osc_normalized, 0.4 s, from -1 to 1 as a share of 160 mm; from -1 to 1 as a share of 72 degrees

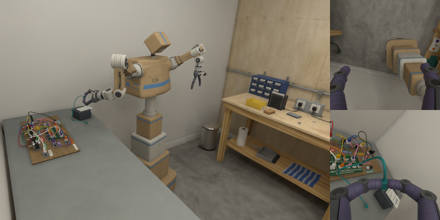R -119 -598 277, -92 -28 -29, -40 61 68, 6, tips 0 -13 130, 0 10 130. L 313 263 294, 0 0 -100, 0 -100 0, 126, tips 0 75 146, 0 -74 147. Base. Camera 1184 -1415 814, -54 75 -38, 80 60 6

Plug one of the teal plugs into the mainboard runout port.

[0.007, -0.014, -0.007, 0.005, -0.004, 0.016, 1.00, 0.000, 0.000, 0.000, 0.000, 0.000, 0.000, 0.000, 0.000, 0.000, 0.000, 0.000, 0.000, -1.00, 0.000, 0.000, 0.000, 0.000, 0.000, 0.000, 0.000, 0.000, 0.000]
